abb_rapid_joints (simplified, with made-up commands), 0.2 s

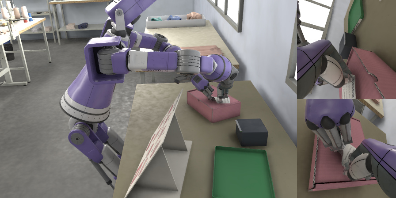R joints 116 15 -118 65 130 -43 -53, 567 11 881, -1 -11 -99, 11 99 -11, 0, tips 20 60 111, 21 42 64, 6 40 64, -10 38 59. L joints 90 49 -91 116 21 -29 10, 520 45 901, 63 -4 -78, -18 96 -19, 0, tips 13 -36 124, 18 -46 123, 6 -45 62, -10 -44 55. Torso joints 440. Base. Camera 247 -1370 1579, -3 90 -43, 100 1 -5
T_ROB_R: MoveAbsJ [116.3,14.6,-118.0,64.7,130.4,-43.5,-52.9], v10, fine, tool0;
T_ROB_R: g_MoveTo 0.0;
T_ROB_R: Set_thumb [19.8,59.7,111.1];
T_ROB_R: Set_index [20.7,42.4,63.9];
T_ROB_R: Set_middle [5.6,40.1,64.2];
T_ROB_R: Set_ring [-9.7,37.7,59.0];
T_ROB_L: MoveAbsJ [89.5,49.2,-91.1,115.6,21.1,-29.4,9.7], v10, fine, tool0;
T_ROB_L: g_MoveTo 0.0;
T_ROB_L: Set_thumb [13.5,-35.9,123.6];
T_ROB_L: Set_index [17.6,-45.8,123.3];
T_ROB_L: Set_middle [6.4,-44.9,62.2];
T_ROB_L: Set_ring [-9.9,-43.5,55.3];
Set_torso [439.7];
Set_base [0.0,0.0,0.0];

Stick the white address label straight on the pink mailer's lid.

T_ROB_R: MoveAbsJ [114.5,13.8,-118.0,63.1,129.9,-43.2,-53.7], v60, fine, tool0;
T_ROB_R: Set_thumb [19.8,59.0,110.2];
T_ROB_R: Set_index [20.9,41.5,64.2];
T_ROB_R: Set_middle [5.6,39.3,64.7];
T_ROB_R: Set_ring [-9.7,37.8,59.0];
T_ROB_L: MoveAbsJ [89.7,49.2,-91.1,115.5,21.4,-29.3,9.6], v10, fine, tool0;
T_ROB_L: Set_thumb [17.7,-51.0,118.6];
T_ROB_L: Set_index [18.9,-38.5,120.0];
T_ROB_L: Set_middle [6.3,-45.0,62.1];
T_ROB_L: Set_ring [-9.9,-43.1,55.7];
Set_base [0.0,0.2,0.0];
